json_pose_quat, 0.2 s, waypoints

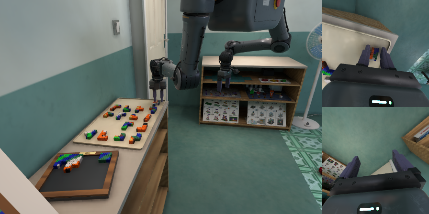R 267 -379 29, 0 0 -100, 0 100 0, 94. L 439 72 27, 0 0 -100, -78 -63 0, 31. Base. Camera -403 839 481, 67 -62 -40, -69 -72 -2
{"right": {"position": [0.267, -0.379, 0.029], "rotation": [0.000, 0.000, 1.000, 0.000], "gripper": 0.094}, "left": {"position": [0.439, 0.072, 0.027], "rotation": [0.002, 0.902, -0.432, -0.001], "gripper": 0.031}, "base": [0.000, 0.000, 0.000]}

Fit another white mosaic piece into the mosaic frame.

{"right": {"position": [0.266, -0.379, 0.029]}, "left": {"position": [0.439, 0.072, 0.025], "rotation": [0.002, 0.902, -0.432, 0.000]}}
